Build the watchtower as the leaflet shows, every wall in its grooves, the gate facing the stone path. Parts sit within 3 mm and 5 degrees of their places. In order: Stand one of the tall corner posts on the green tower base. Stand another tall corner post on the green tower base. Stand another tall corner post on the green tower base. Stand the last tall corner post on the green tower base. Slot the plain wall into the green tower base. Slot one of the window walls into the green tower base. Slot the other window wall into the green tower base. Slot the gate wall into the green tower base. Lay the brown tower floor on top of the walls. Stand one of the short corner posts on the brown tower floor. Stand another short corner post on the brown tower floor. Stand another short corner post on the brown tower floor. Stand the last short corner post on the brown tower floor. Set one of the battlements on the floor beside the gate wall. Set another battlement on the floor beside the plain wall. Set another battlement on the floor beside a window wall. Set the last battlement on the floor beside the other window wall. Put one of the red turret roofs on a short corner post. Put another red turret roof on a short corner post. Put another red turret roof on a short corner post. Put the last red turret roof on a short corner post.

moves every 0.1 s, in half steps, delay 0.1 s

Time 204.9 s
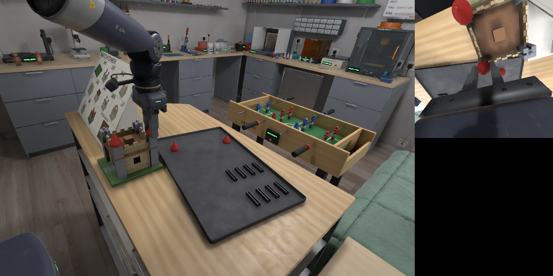C530 R464578386499600500439500580029e440479317

hold
hold
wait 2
R500476498
R506458502
R532460520502500496500
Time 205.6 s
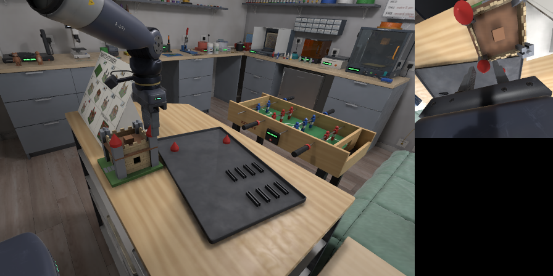C530 R464575387499600500439500580041e440478316

R559474540506500494500
R578496552507500491500
R584512558509500489500
R585524560509500487500
R585526560511500485500
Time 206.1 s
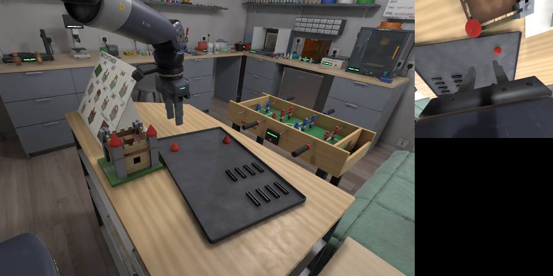C530 R482572399506600505439500580041e445483322

R582528558511500485500
R584528558513500485500
R582528556513500485500
R582530558511500487500
R580532558511500487500
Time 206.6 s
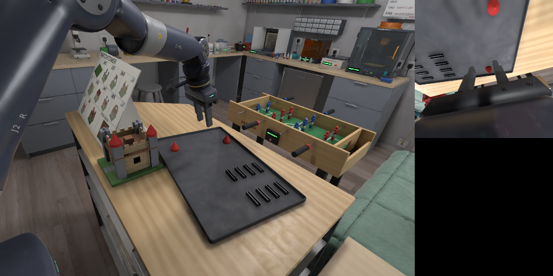C530 R504580416519597514440500580041e455496334

R580536556511500487500
R574538551511500487500
R561540542509500489500
R540538529
R523534516504500496500
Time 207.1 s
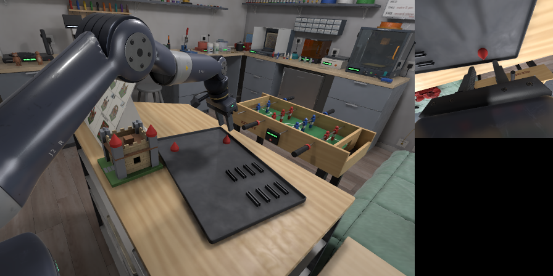C530 R524591429528594522440499580041e465515344

R510518505
hold
R500498498
hold
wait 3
R498496496
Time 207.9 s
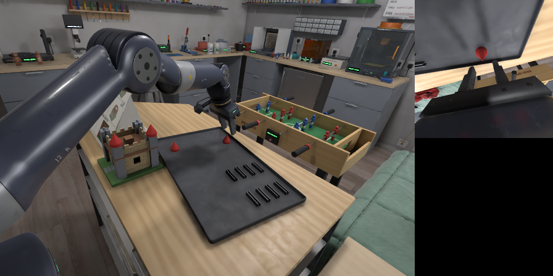C530 R526595431529593523440499580041e467520346

hold
hold
hold
R500522498
R500544498
